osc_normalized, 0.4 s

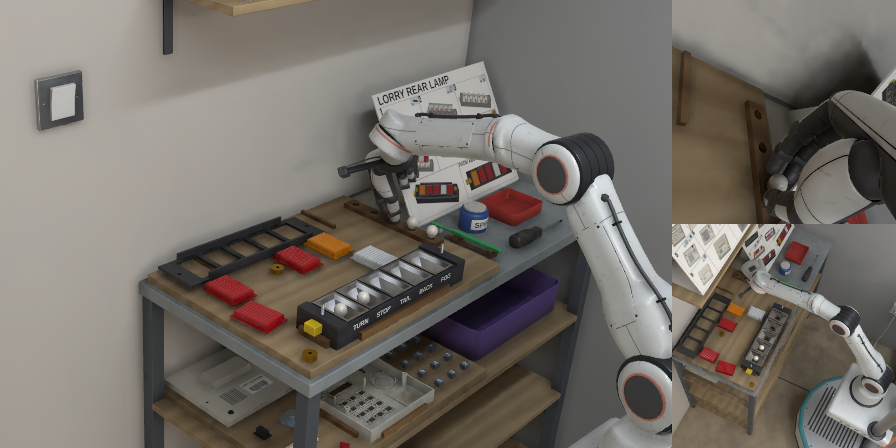R 814 -187 56, -7 -32 -95, 86 -51 11, 16, tips 22 47 176, 34 84 178, 9 85 178, -14 58 86, -31 57 78. Camera -462 1258 969, 63 -63 -45, -68 -73 7

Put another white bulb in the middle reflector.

[-0.018, 0.031, 0.164, -0.001, 0.001, 0.027, 0.98, 0.000, 0.000, 0.000, 0.000, 0.000, 0.000, 0.000, 0.000, 0.000, 0.000, 0.000, 0.000, 0.000, 0.000, 0.000]
